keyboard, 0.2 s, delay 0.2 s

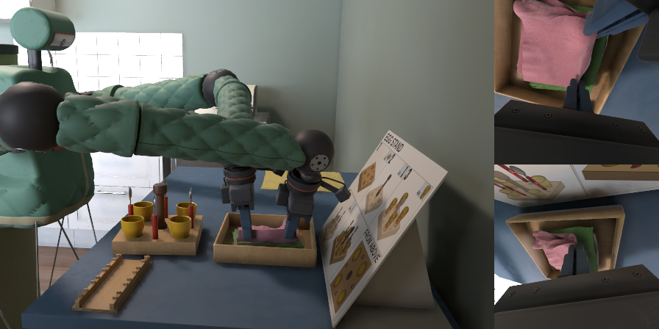R 98 367 974, -14 93 34, -2 34 -94, 3. L 7 372 980, 13 99 7, -2 7 -100, 3. Base. Camera 419, 0 22 98, 100 -2 0

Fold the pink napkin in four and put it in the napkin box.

R> s1 x2 L> s1 z2
